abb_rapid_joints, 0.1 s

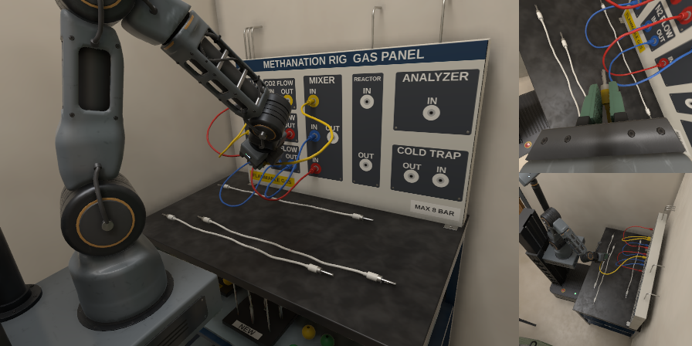R joints 24 5 132 68 50 25, 447 -23 238, 49 56 -67, 87 -28 40, 14. Torso joints 512. Base. Camera -157 -483 485, 74 57 -35, 58 -81 -10
MoveAbsJ [23.5,5.4,131.6,67.9,50.2,25.1], vmax, fine, tool0;
g_MoveTo 14.4;
Set_torso [512.2];
Set_base [0.0,0.0,0.0];

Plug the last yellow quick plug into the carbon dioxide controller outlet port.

MoveAbsJ [19.3,0.7,132.4,75.5,45.2,30.6], vmax, fine, tool0;
g_MoveTo 0.4;
Set_base [0.1,0.0,0.0];
